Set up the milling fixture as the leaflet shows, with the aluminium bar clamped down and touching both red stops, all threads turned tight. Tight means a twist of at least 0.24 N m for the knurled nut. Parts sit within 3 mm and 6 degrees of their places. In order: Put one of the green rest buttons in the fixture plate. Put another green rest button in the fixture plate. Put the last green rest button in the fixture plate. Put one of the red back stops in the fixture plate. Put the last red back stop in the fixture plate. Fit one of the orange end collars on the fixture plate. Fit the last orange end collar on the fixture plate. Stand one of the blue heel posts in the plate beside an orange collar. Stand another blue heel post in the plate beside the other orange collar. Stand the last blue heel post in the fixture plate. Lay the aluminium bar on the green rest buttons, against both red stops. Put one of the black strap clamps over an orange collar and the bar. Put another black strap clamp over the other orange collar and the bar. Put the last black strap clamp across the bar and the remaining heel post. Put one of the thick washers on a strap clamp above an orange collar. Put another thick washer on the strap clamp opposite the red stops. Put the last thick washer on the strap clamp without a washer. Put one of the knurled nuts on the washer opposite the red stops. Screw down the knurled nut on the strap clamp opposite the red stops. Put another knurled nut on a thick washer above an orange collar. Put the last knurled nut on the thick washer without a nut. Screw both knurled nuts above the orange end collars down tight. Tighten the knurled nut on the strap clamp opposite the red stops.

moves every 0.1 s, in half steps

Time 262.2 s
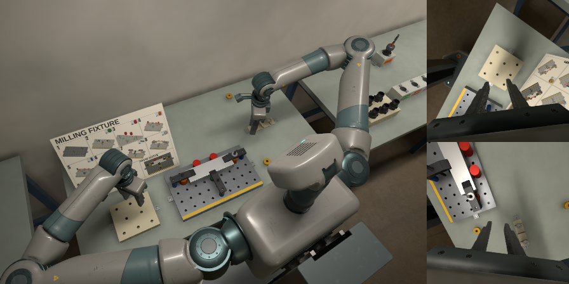C556 R553750439499600499512501599036e631663457 L438746351500600500408500540048e399692276

R602502627502608499500e623524468
R600510628502608499500
R599524626502604499500
R592548616502596499500
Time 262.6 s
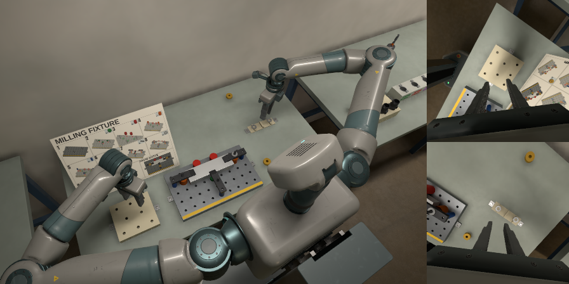C556 R569752459499600499566501575033e651668451 L438746351500600500408500540048e399692276

R580576601502586499500
R560594575502566499500e526540495
R538596549503544498500e505536504
R519582525503524498500e489528509
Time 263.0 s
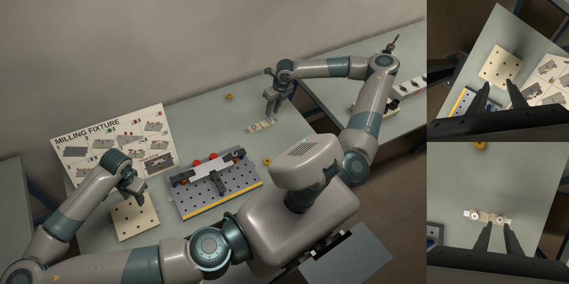C556 R578767472500600499588501547033e658675449 L438746351500600500408500540048e399692277

R508560509
R503538501
R501520497
hold
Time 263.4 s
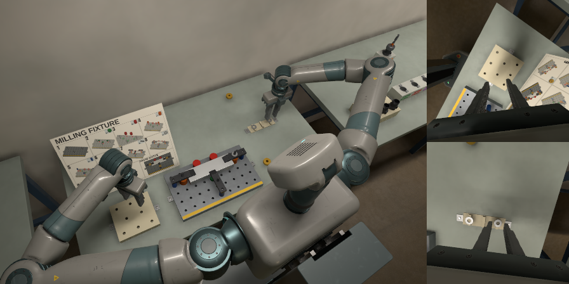C556 R579773472500600500590500544033e657678450 L438746351500600500408500540048e399692277

R500504500
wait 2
R501498497
hold
R501500497
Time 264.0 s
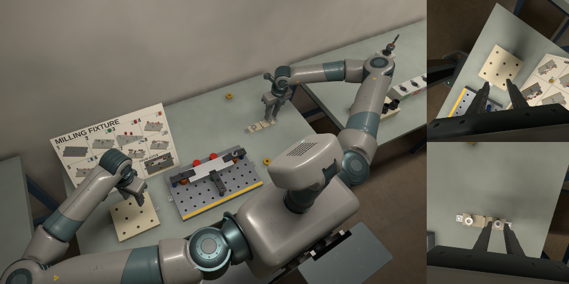C556 R579774472500600500590500544033e656678451 L438746351500600500408500540048e399692277

R502510499
R503522501
R503528501
R503528501
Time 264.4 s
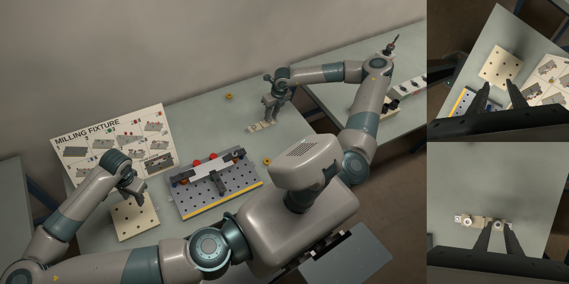C556 R579777472500600500590500544033e656680451 L438746351500600500408500540048e399692277

R502520499
R502512499
hold
hold
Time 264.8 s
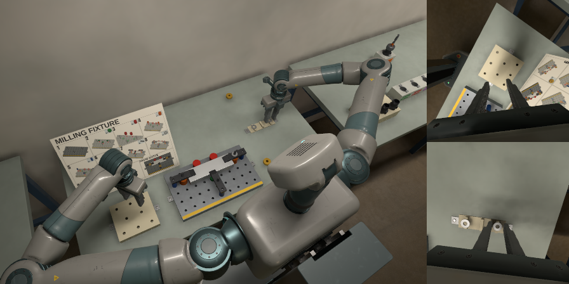C556 R579779473500600500590500544033e656681451 L438746351500600500408500540048e399692277

hold
R501498497500500500467
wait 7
R499498498
hold
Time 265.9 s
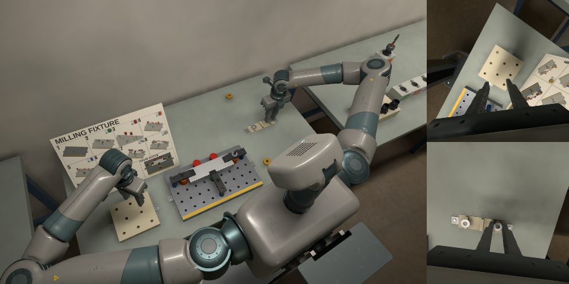C556 R579779472500600500590500544024e655681451 L438746351500600500408500540048e399692277

hold
hold
R502484499
R501464497
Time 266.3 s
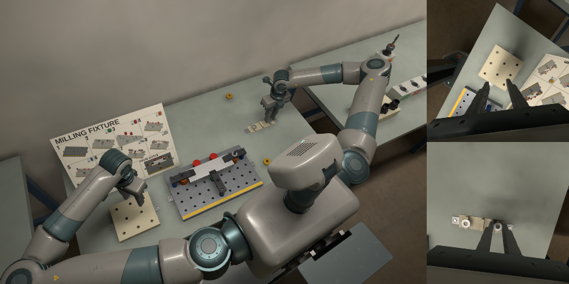C556 R579779472500600500590500544024e655681451 L438746351500600500408500540048e399692277

R497426492
R489396481e506456491
R473376460e494444494
R458372437e478438500
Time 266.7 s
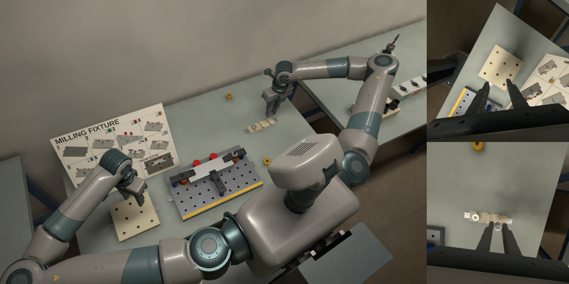C556 R576763469500600501590500544024e657675450 L438746351500600500408500540048e399692277

R439392409e458440509
R424418387e435444517
R416450371e417448524
R409472364
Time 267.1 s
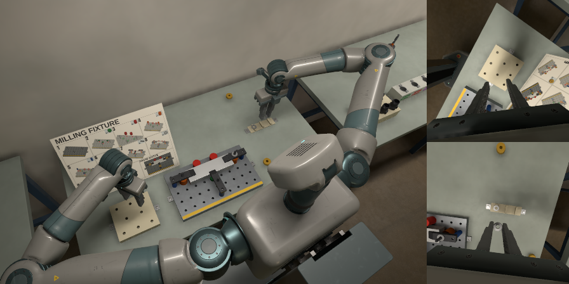C556 R564750452500600501590499544024e649665452 L438746351500600500408500540048e399692277

R407488360
R405496359
R404500357e350464524
R404502357e337464515
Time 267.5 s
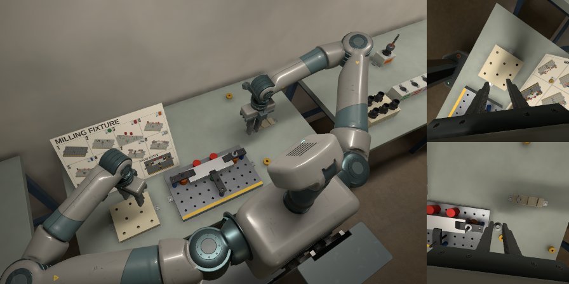C556 R548749429501600501590499544024e628659456 L438746351500600500408500540048e399692277

R404500357e327464505
R406500356e320472493
R404500357e314478480
R406502356e312480467
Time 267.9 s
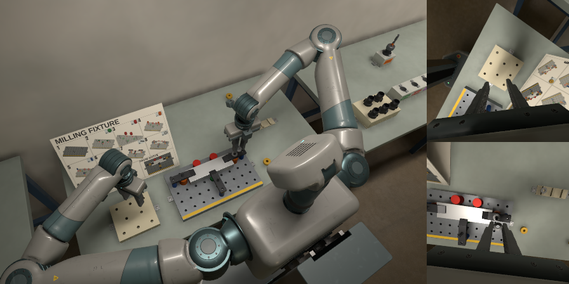C556 R532749407501600501590499544024e598653456 L438746351500600500408500540048e399692277

R405504359e316484455
R409506364e325490444
R420510380
R437514403
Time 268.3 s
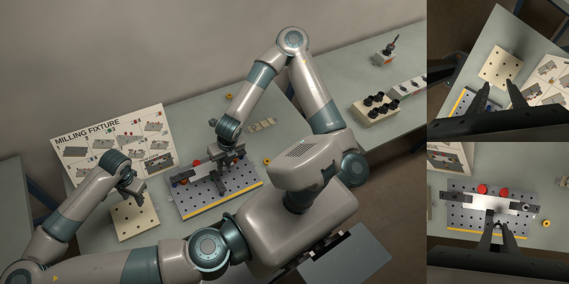C556 R518750386501600501590499544024e569650447 L438746351500600500408500540048e399692277

R462522436
R481526467
R495522489
R501514497
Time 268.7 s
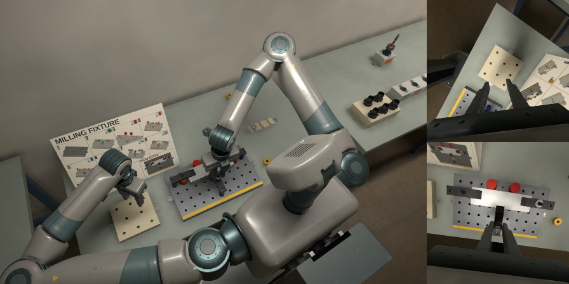C556 R514754380500600500590500544024e559653444 L438746351500600500408500540048e399692277

hold
hold
hold
R503500501
hold
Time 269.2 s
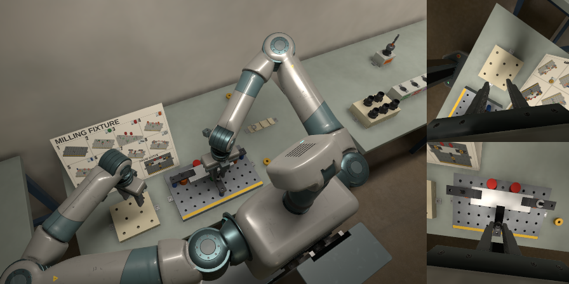C556 R514754380500600500590500545024e558653444 L438746351500600500408500540048e399692277

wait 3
R504498499
hold
hold
R503504501
R503508501
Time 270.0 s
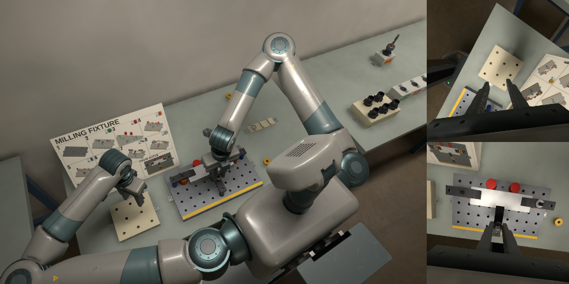C556 R514754380500600500590500544024e558653444 L438746351500600500408500540048e399692277

R503512501
R503514501
R503520501
R502526499
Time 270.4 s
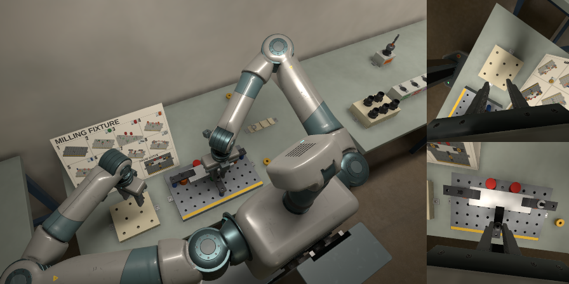C556 R514757380500600500590500544024e558655444 L438746351500600500408500540048e399692277

R502530499
R502528499
R503522501
hold
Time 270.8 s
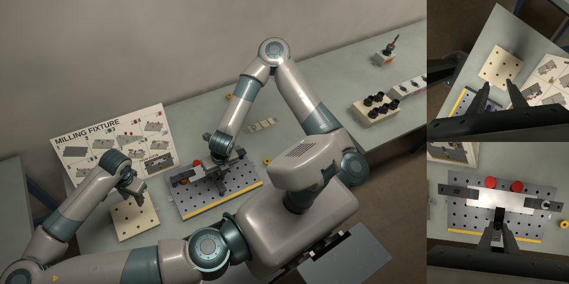C556 R514762380500600500590500544024e556659445 L438746351500600500408500540048e399692277

hold
hold
R502500499
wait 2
R502500499500500500511
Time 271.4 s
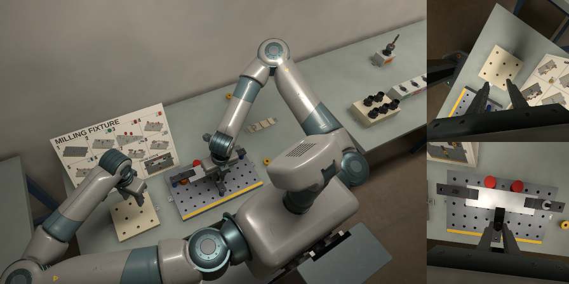C556 R514762380500600500590500544024e556659445 L438746351500600500408500540048e399692277

hold
hold
hold
R504490499
R504476499
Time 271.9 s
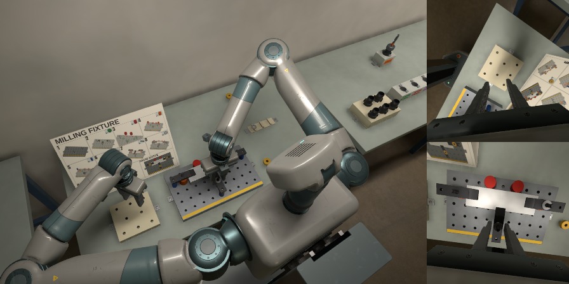C556 R514762380500600500590500544035e556660445 L438746351500600500408500540048e399692277

R506458506e520470501
R513442516e538458506
R527440544e572456521
R548448579
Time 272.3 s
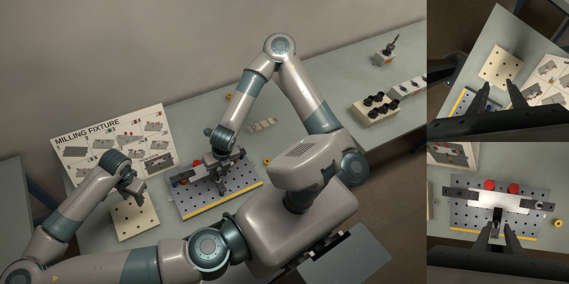C556 R515756382500600500590500544035e561654446 L438746351500600500408500540048e399692277

R565462611
R576478632
R580488641
R581494643e671520540
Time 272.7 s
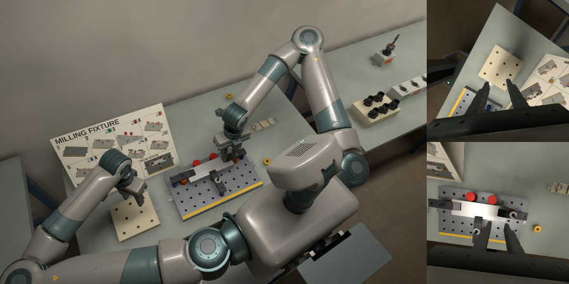C556 R524750399500600500590500544035e587653454 L438746351500600500408500540048e399692277

R581498643e668522527
R581498643e660524516
R584500643e653528506
R584502643e641532499
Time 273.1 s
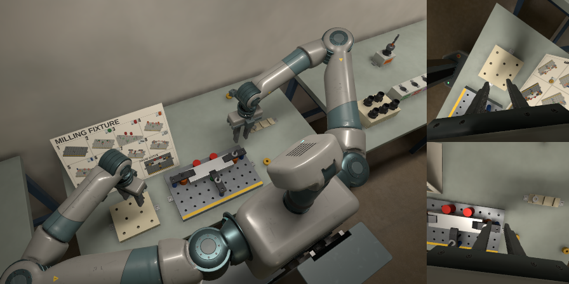C556 R539750426500600499590500545035e614657458 L438746351500600500408500540048e399692276

R582510645e628536494
R580522641e613542492
R574546631e588550494
R565574615e564558498
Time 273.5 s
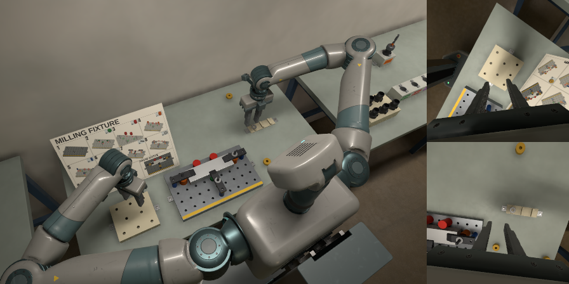C556 R552753449500600499590501545035e634664456 L438746351500600500408500540048e399692276

R550594589e538558503
R533598557e514554507
R517584529e501544509
R507564510e491530508
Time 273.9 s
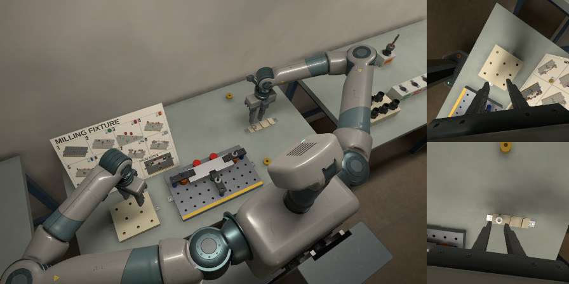C556 R559768461500600499590500544035e639673457 L438746351500600500408500540048e399692276

R501540502
R502522499
R502510499
hold
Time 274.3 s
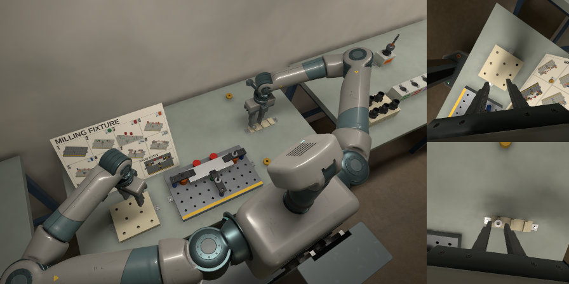C556 R559773461501600500590500545035e638675458 L438746351500600500408500540048e399692277

hold
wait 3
R499498498
hold
hold
